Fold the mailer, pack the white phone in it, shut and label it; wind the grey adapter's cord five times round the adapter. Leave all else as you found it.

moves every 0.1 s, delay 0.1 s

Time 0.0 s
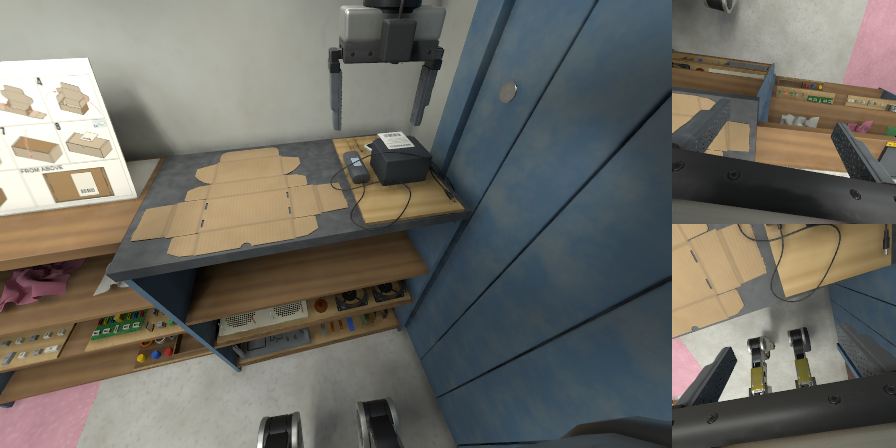C546 R516541337500600500599500512110e577497299 L383541285500600500401500487110e385491213

hold
R500497500 L500497500
R500490500e500491500 L500490500e500491500
R500482500e500482500 L500482500e500482500
R500479500e500478500 L500479500e500478500
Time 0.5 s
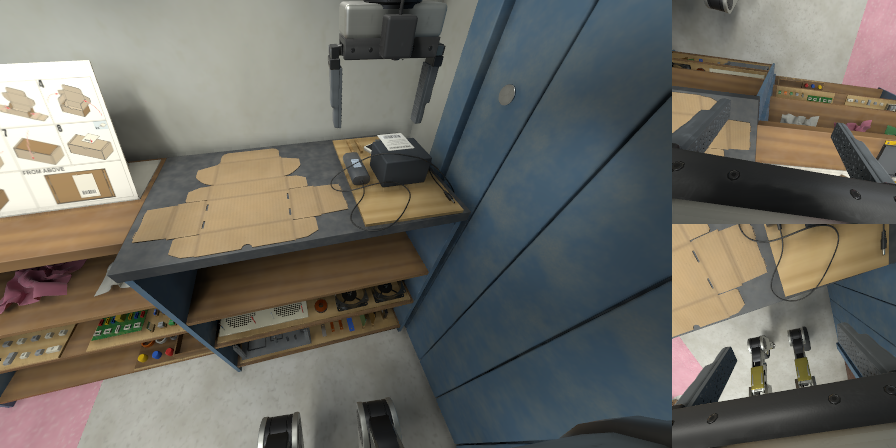C546 R516541337500600500599500512110e577497299 L383541285500600500401500487110e385491213

R500483500e501481500 L500483500e499481500
R500490500e501488500 L500490500e499488500
R500497500
hold
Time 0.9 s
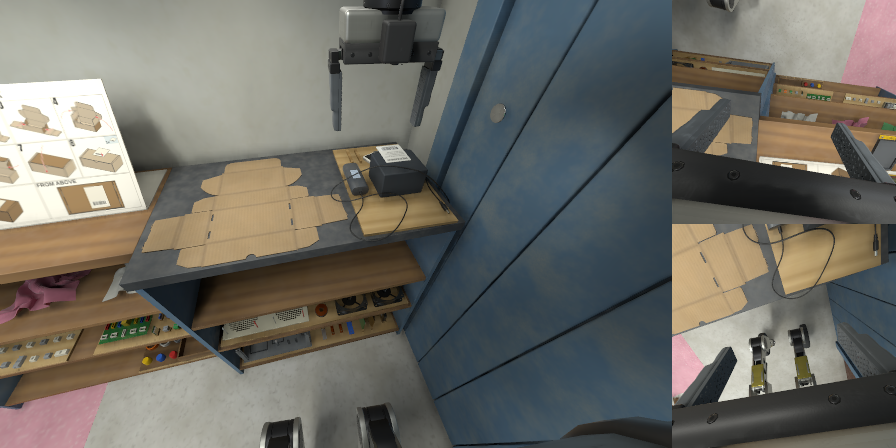C546 R516542337500600500599500512110e577498299 L383542285500600500401500487110e385491213

hold
hold
hold
B500500504
B500500511
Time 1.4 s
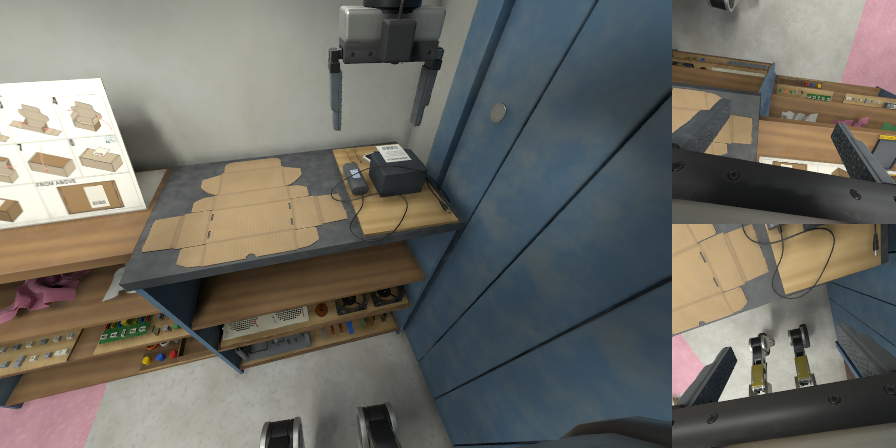C546 R516541337500600500599500513110e577497299 L383541285500600500401500487110e385491213

B500500519
B500500527
B500500534
R499500500 L499500499 B500500541
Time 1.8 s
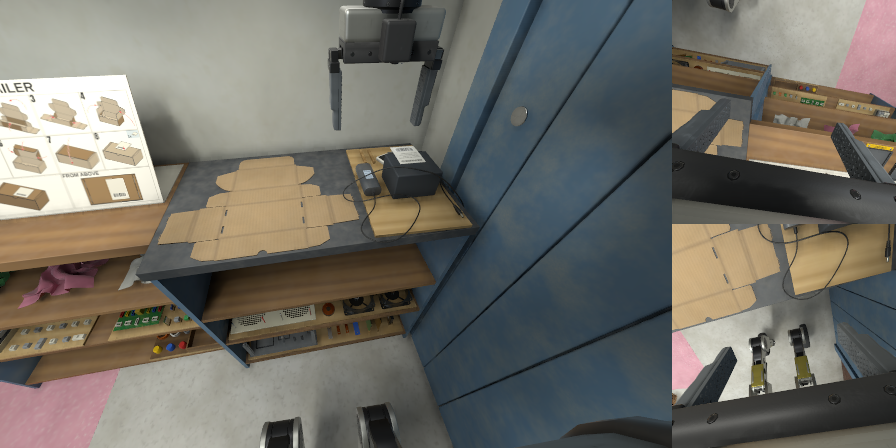C546 R516541337500600500599500513110e577497299 L383541285500600500401500487110e385491213

B500500548
B500500555
B500500560
B500500565
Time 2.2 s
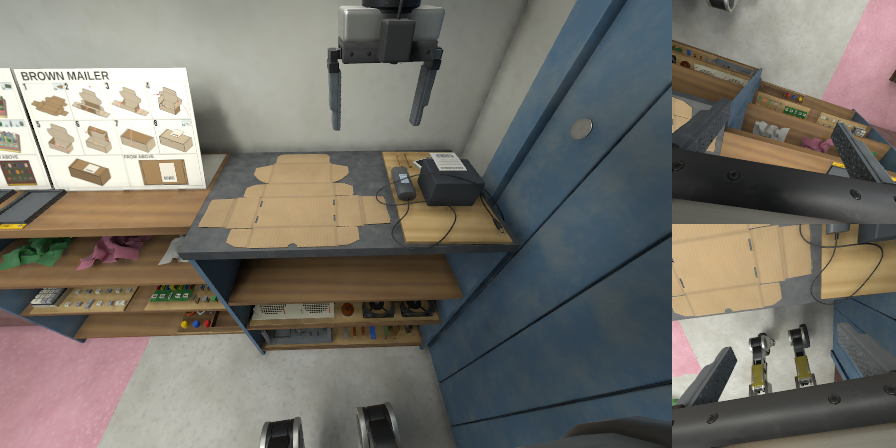C546 R516541337500600500599500513110e577497299 L383541285500600500401500487110e385491213

B500500570
R499500500 L500500499 B500500574
B500500577
B500500579
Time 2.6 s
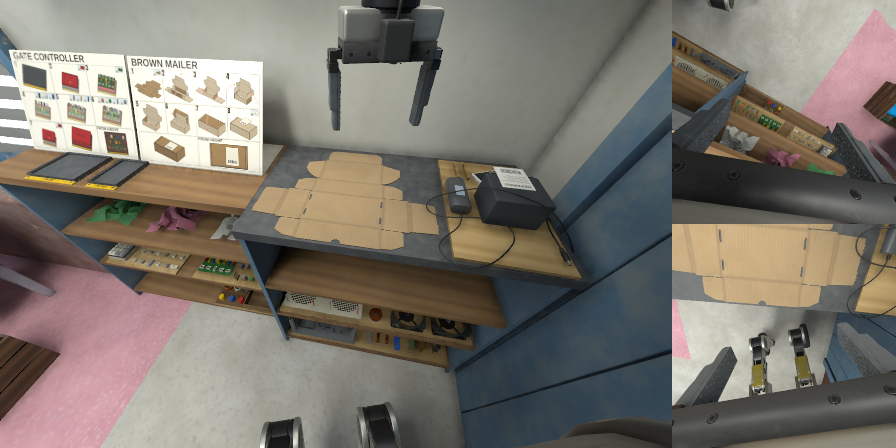C546 R516541337500600500599500513110e576497299 L383541285500600500401500487110e385491212

B500500581
B500500582
B500500583
B500500582
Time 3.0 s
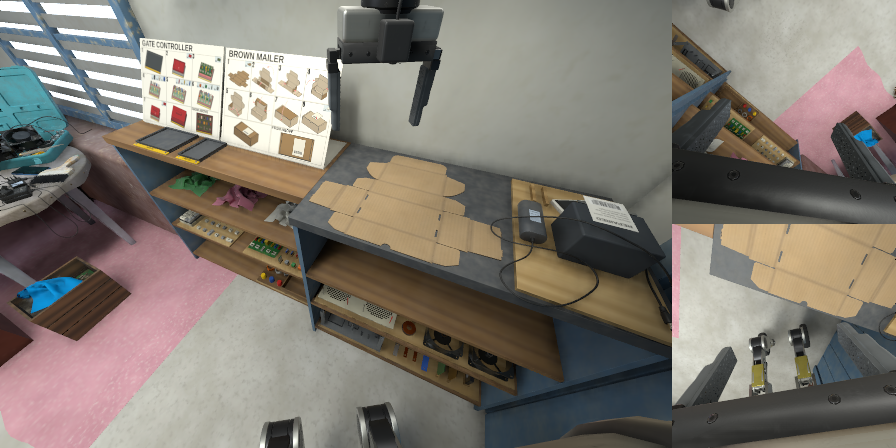C546 R516541337500600500599500513110e576497299 L383541285500600500401500487110e385491212

B500500581
B500500578
B500500576
B500500573
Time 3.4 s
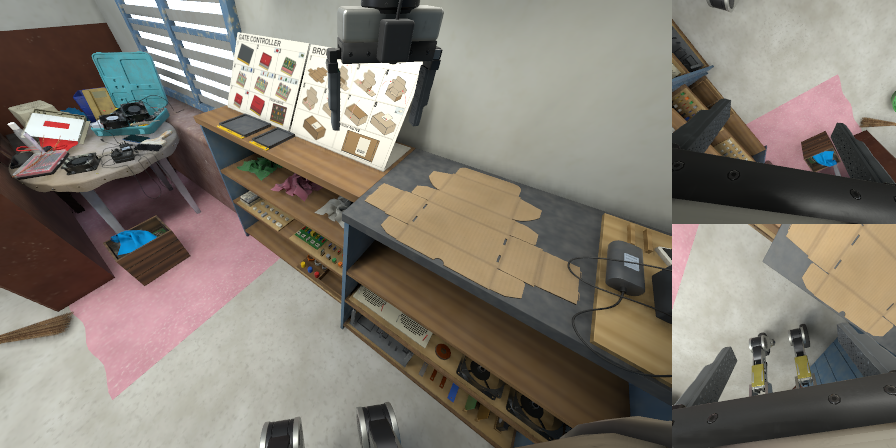C546 R516541337500600500599500512110e576497299 L383541285500600500401500487110e385491212

B500500568
B500500563
B500500558
B500500553
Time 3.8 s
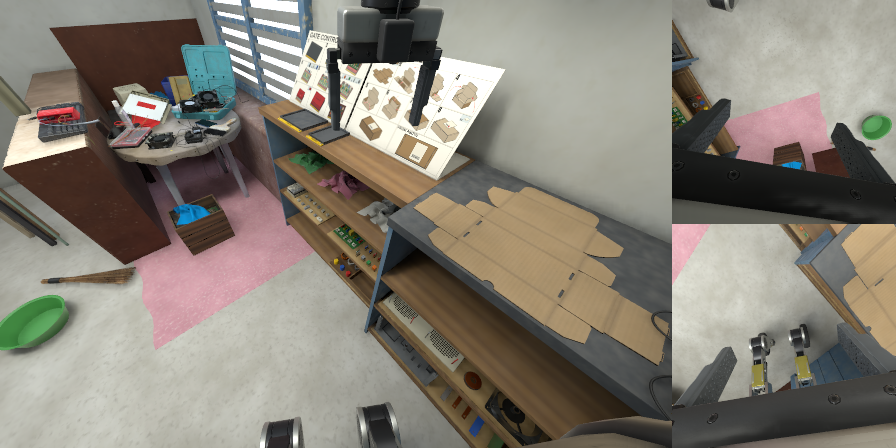C546 R516541337500600500599500512110e576497299 L383541285500600500401500487110e385491212

R501500500 B500500546
L500500501 B500500539
B500500532
B500500524
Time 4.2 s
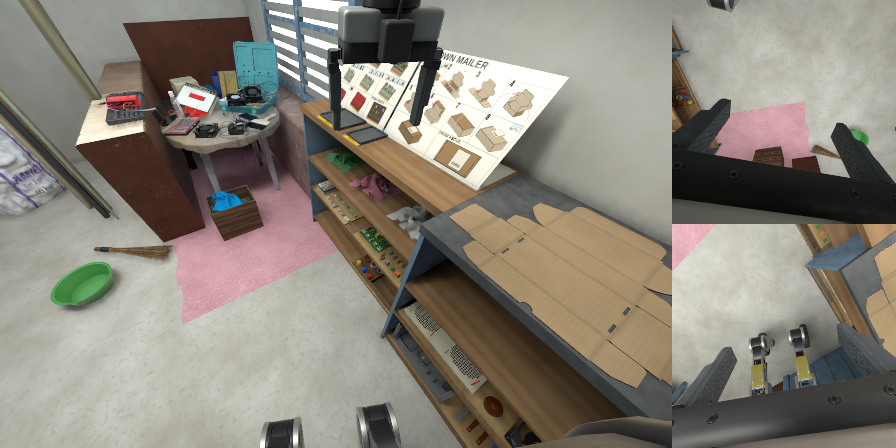C546 R516541337500600500599500512110e577497299 L383541285500600500401500487110e385491213

B500500516
R501500500 L501500501 B500500509
B504500503
B515500500
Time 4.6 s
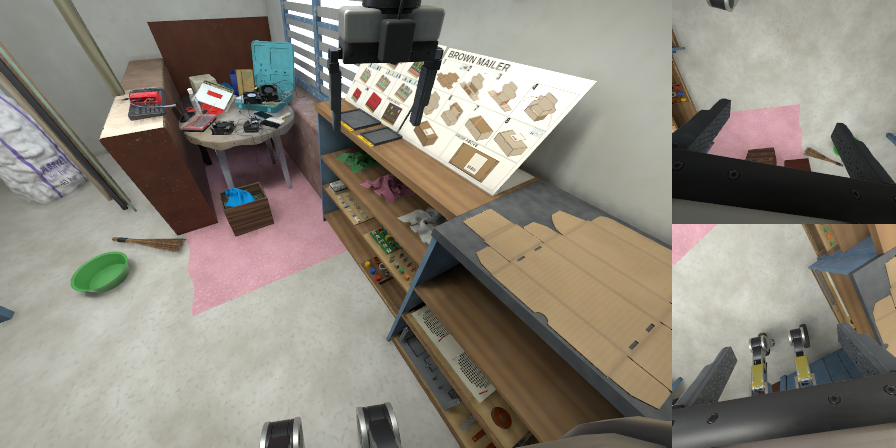C546 R516541337500600500599500512110e577497300 L383541285500600500401500487110e385491213

L500500501 B530500499
B544500499
B553500500
B556500500
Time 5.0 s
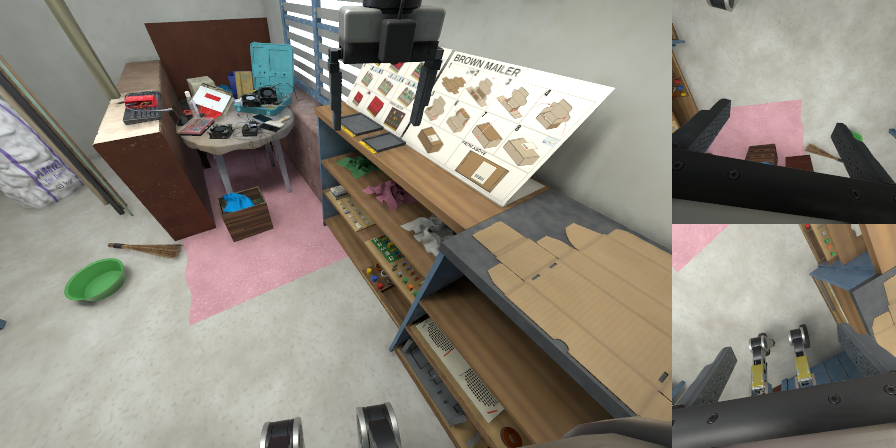C546 R516541337500600500599500513110e577497296 L383541285500600500401500487110e385491210

R500500500 B554500500
B547500500
B536500500
B521500500
